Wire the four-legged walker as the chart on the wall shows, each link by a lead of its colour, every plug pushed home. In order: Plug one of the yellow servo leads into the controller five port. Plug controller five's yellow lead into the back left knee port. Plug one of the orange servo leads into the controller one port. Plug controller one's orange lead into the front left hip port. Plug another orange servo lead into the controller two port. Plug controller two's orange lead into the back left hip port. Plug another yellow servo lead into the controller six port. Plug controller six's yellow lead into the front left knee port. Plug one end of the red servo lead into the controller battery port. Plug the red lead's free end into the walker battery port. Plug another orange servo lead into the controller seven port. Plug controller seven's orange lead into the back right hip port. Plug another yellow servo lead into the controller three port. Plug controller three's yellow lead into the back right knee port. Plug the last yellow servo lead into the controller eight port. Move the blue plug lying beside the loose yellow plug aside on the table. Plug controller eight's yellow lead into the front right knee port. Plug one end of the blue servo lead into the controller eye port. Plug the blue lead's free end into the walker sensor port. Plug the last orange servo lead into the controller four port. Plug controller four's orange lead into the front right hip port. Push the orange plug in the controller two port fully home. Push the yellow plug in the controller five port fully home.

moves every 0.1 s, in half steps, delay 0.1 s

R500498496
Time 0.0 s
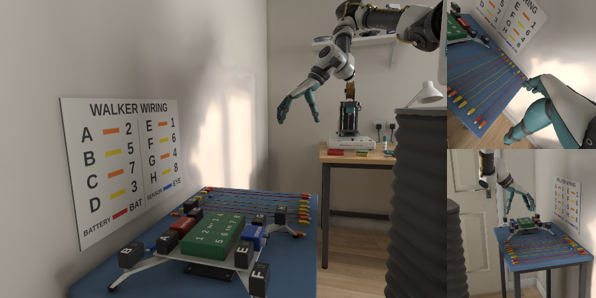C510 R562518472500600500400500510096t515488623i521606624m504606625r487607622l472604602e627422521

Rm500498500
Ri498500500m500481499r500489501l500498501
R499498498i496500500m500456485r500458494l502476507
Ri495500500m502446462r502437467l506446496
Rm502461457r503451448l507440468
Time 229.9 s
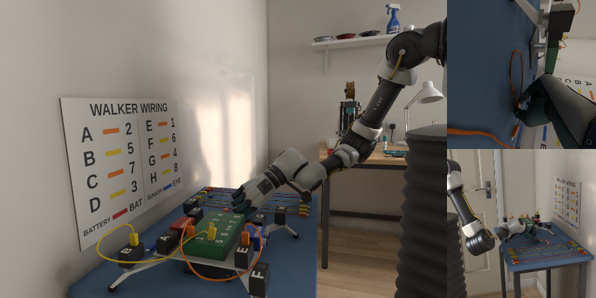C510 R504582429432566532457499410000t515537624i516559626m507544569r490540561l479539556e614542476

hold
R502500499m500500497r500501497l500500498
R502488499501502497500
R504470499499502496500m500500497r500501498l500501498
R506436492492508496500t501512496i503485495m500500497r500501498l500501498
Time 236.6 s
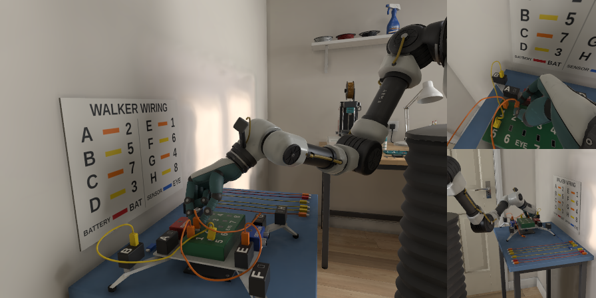C510 R483559377479582447406499535000t516537624i517558626m506545563r490543556l479541551e588539425

R506520498501492497500
R506522498
R507526496
R507526496
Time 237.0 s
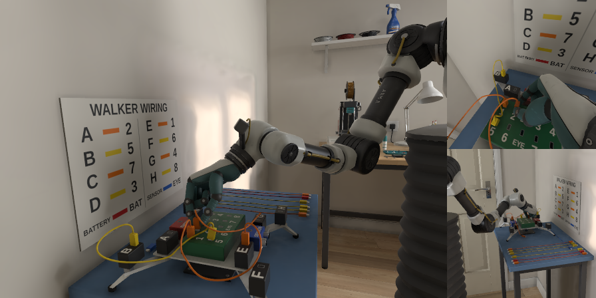C510 R483560378481582446405498531000t517537624i516558626m506545563r490543556l479541551e588539427

hold
hold
R506508498t501525489i505473487
R504500499t500509497i501490497
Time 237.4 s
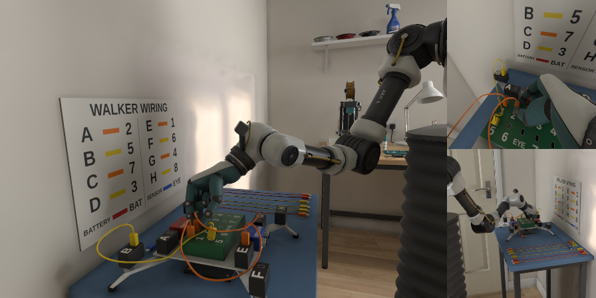C510 R483561377481582446405499531000t517537624i516558626m506545563r490543556l479541551e588539427

R503500497501498497500t500499500i500501500
R504498499t500497500i500503500
R505488503t501496500i500505500
R505474509t499494500i499505499m500499505r500498503l500500503
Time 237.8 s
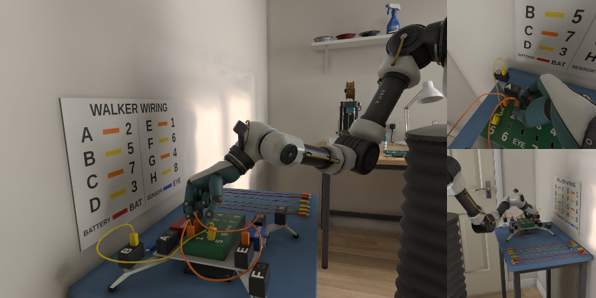C510 R483561377483583447405500530005t517534624i516562626m506545563r490543556l479541551e588539427

R507460534506502498500i499503499m500499504r500499503l500499503
R511458560511502496500t498498500i499501500m500499507r500498507l501498506
R522476581515504495500i500499500l500499504
R538500586517504494500m500501504r500500503l500500503
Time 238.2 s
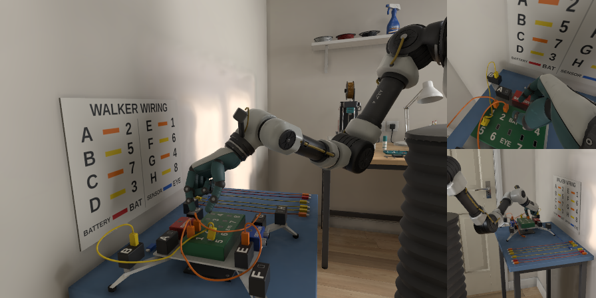C510 R484554386484586451405499531010t516529624i515565625m506543569r490541562l479540556e587539432

R564514574519504494500m500501503r500500502l500500502
R585514554521504493500m500500502r500500502
R598518529518504492500m500500502
R594522512515504493500m500500502r500499501l500500501
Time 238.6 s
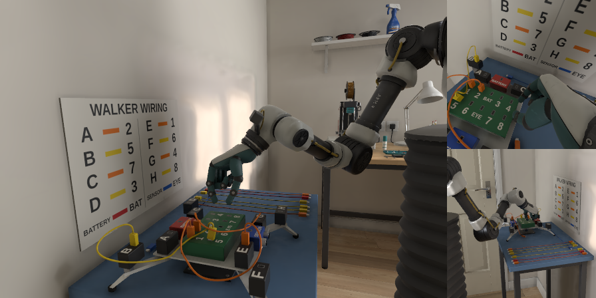C510 R498558400486592463406499534009t515530624i515564625m506544572r490541565l478539559e593543444

R566526502
R535526497
R512516498
hold
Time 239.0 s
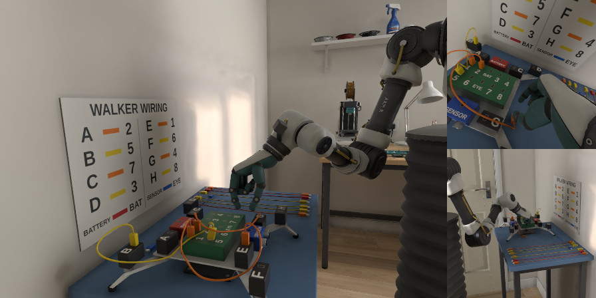C510 R509563401488594468406500535009t515530624i515564625m506544574r490540566l478539559e604548444

R502498499
hold
hold
hold
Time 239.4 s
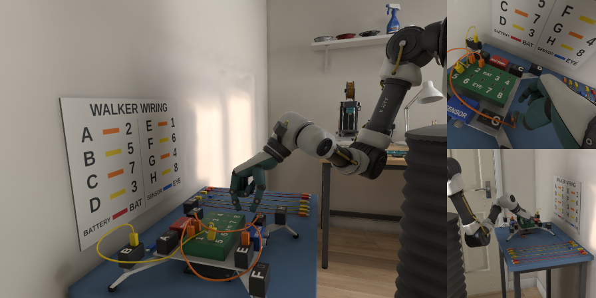C510 R509564401488594468406500535009t515530624i515564625m506544574r490540566l478539559e604548445

R502498499492500502500t500504500i500496500
R503502501483500506500
R509516501478500509500t500504500i500496500
R514532498480500509500t500504500i501495500
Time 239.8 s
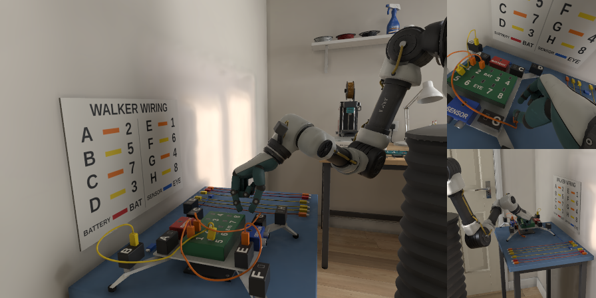C510 R509564401486591461406500535004t515533624i515561625m506544574r490540566l478539559e605548448

R510542492487500506500t500504500
R503542489t500502499i500497499
R498540486498500501500t501511496i502489496m500500498r500501498l501500499
R496538489t500503499i500497499m500499500r500501500l501500500
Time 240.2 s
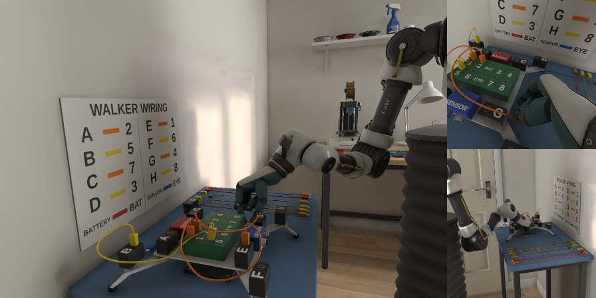C510 R510573399482587454406500535000t515537624i516555625m506544574r490540566l478539559e611549451

R498532492t500509497i501492497m500499498r500500498l500500499
R500526494t502516494i503484493m500500497r500500497l500500497
R501518497t502519492i503482491m500500497
R502510499t502516493i503484492m500500497r500500497
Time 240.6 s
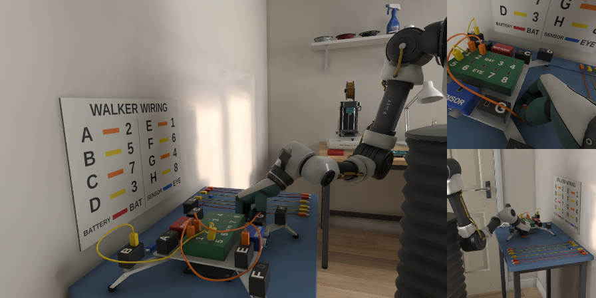C510 R510579398483587454406500535000t515542622i517551623m506544571r490540563l479540557e612550449

R505504509t502514494i502486494m500500497r500500497l501501498
R506500519t502512495i501488494m500500497l501501498
R509496533t500495502i499506502m500500506r500500505l500499504
R510496543t501501500i500499500m500500505r500500505l500499504
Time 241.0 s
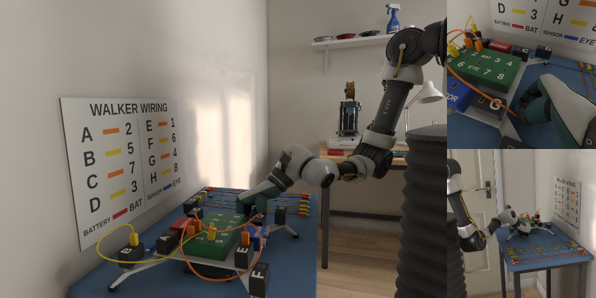C510 R510581402483587454406500535000t515541623i517552624m506543569r490540561l479540556e613549453

R510496551t501507498i501493498m500500501r500501501l500500501
R512498555t500498501i499502501m500500502r500500502l500500502
R510498556
R508496552t500497501i499503501l500500502
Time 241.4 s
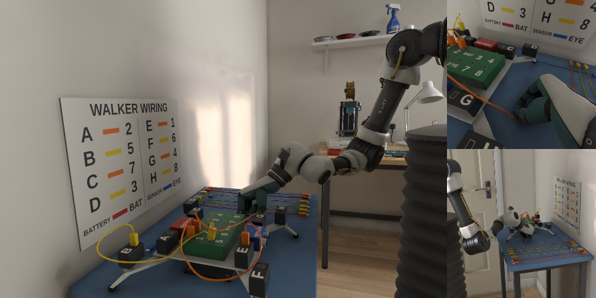C510 R512581413483587454406500535000t515539624i516555625m506543574r491540566l479539559e614546467

R503486537
R502472518
R499452504
R499438496
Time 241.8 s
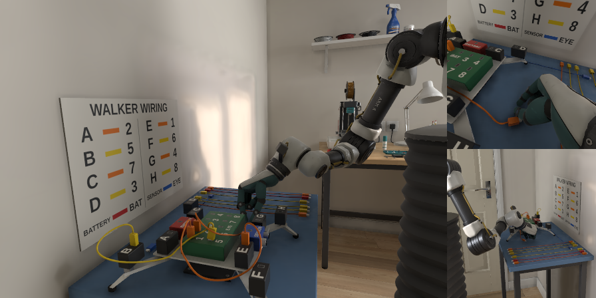C510 R513577418483587454406500535000t515538624i516556626m506543574r490540566l479539560e613543474

R496436487
R494442481
R497464484
R499484492
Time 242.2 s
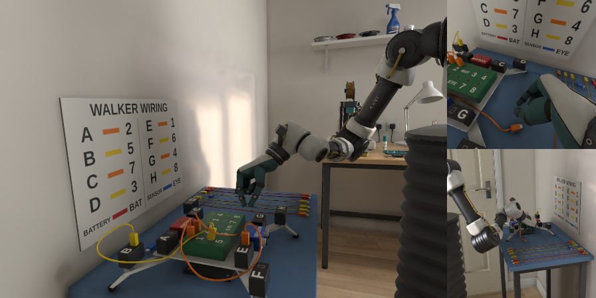C510 R512565416482587454406500535000t515538624i516556626m506543574r490540566l479539560e608541476

hold
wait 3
R499498498
R499498496
hold
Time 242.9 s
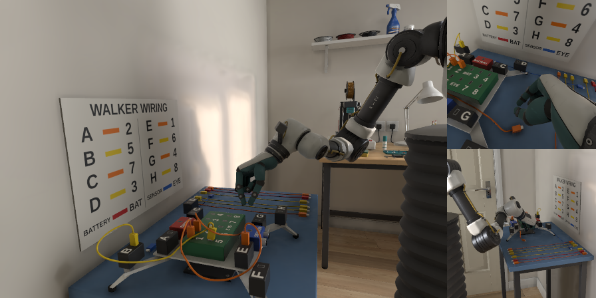C510 R512565415483587454406500535000t515538624i516556626m506543574r490540566l479539560e608541476

R501498497
hold
hold
R514494498502494499500t500492500i499508500
R524490496506488500500
